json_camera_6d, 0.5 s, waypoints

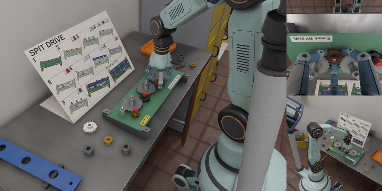R 69 -58 939, -1 75 66, -87 33 -38, 40, tips 0 -27 146, 25 14 146, -25 14 146. Base. Camera 1499, 1 -75 -67
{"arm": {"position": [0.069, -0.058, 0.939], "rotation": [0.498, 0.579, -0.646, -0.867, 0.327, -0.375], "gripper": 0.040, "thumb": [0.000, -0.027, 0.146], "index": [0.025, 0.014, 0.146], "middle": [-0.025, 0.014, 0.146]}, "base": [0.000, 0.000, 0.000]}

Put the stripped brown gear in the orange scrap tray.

{"arm": {"position": [0.071, -0.129, 0.924], "rotation": [0.402, 0.612, -0.681, -0.916, 0.263, -0.304], "gripper": 0.025, "thumb": [0.000, -0.012, 0.140], "index": [0.005, 0.003, 0.137], "middle": [-0.005, 0.003, 0.137]}, "base": [0.000, 0.000, 0.000]}
